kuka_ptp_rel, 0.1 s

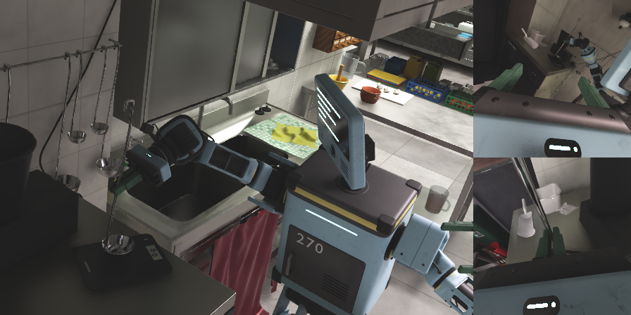R joints 130 43 -88 76 -119 65 44, 665 -340 239, 92 -12 -37, -13 -99 1, 6. L joints 46 70 39 121 -57 75 20, 274 346 257, 63 -77 -7, -74 -63 26, 110. Torso joints 507. Camera 1467 417 936, -77 -44 -46, -56 81 17

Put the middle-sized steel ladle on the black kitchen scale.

R: GRIP(0.2)
